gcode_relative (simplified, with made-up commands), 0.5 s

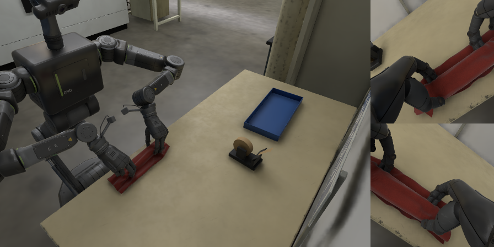R 477 -83 825, -1 17 -98, 99 13 1, 39, tips 16 16 125, 24 70 125, 8 69 127, -10 43 56, -22 42 51. L 477 67 827, -1 -17 -98, -99 14 -1, 38, tips 18 -12 125, 24 -67 126, 7 -65 127, -10 -43 56, -22 -42 51. Base. Camera 1045 -429 1592, -48 60 -64, 78 63 0

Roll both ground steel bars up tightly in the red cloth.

T1 G91 G1 X8.1 Y0.3 Z56.3 A-0.3 B10.1 C0.0 S23.7
T2 G91 G1 X8.2 Y-0.7 Z56.8 A-0.2 B10.4 C-0.2 S23.6
